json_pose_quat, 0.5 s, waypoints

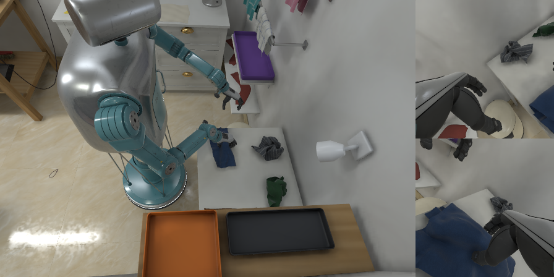R 454 -25 25, 6 0 -100, 100 7 6, 44, tips 15 18 125, 21 78 126, 4 77 125. L 503 179 102, 0 -17 -99, -100 0 0, 70, tips 15 -4 125, 21 -89 125, 4 -89 125. Base. Camera 239 -595 1079, 10 50 -86, 99 -7 8
{"right": {"position": [0.454, -0.025, 0.025], "rotation": [0.019, 0.683, 0.730, 0.021], "gripper": 0.044, "thumb": [0.015, 0.018, 0.125], "index": [0.021, 0.078, 0.126], "middle": [0.004, 0.077, 0.125]}, "left": {"position": [0.503, 0.179, 0.102], "rotation": [0.059, 0.703, -0.706, 0.061], "gripper": 0.070, "thumb": [0.015, -0.004, 0.125], "index": [0.021, -0.089, 0.125], "middle": [0.004, -0.089, 0.125]}, "base": [0.000, 0.000, 0.000]}

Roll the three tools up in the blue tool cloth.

{"right": {"position": [0.454, -0.025, 0.027], "rotation": [0.020, 0.683, 0.730, 0.022], "gripper": 0.025, "thumb": [0.016, 0.026, 0.123], "index": [0.021, 0.072, 0.125], "middle": [0.004, 0.073, 0.125]}, "left": {"gripper": 0.069, "thumb": [0.015, -0.005, 0.125]}}
